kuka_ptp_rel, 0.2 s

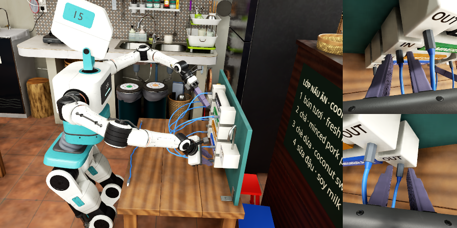R joints 93 42 -116 83 -79 19 -136, 664 -149 72, 56 49 -67, 4 -82 -57, 28. L joints 109 45 -108 91 -84 38 -120, 656 142 233, 59 -45 -67, 2 -82 57, 28. Torso joints 309. Base. Camera 494 -1317 885, -2 90 -44, 100 4 4

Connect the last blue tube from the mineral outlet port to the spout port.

; hold
